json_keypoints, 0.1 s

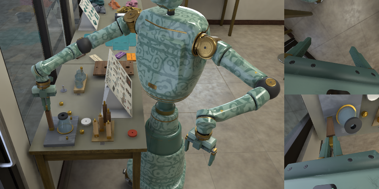R 597 -341 177, 14 16 -98, -76 65 0, 10. L 330 421 174, 0 0 -100, 0 100 0, 110. Base. Camera 1098 742 1051, -62 -53 -58, -66 75 3
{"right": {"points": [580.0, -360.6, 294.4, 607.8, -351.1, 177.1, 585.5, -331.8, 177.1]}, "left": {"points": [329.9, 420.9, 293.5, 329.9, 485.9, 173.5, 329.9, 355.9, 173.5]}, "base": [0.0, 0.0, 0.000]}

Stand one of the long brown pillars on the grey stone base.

{"right": {"points": [579.6, -360.4, 284.0, 603.6, -347.5, 166.7, 588.4, -334.5, 166.8]}, "left": {"points": [330.4, 420.5, 293.7, 330.4, 485.6, 173.7, 330.4, 355.6, 173.7]}, "base": [0.1, 0.0, 0.000]}
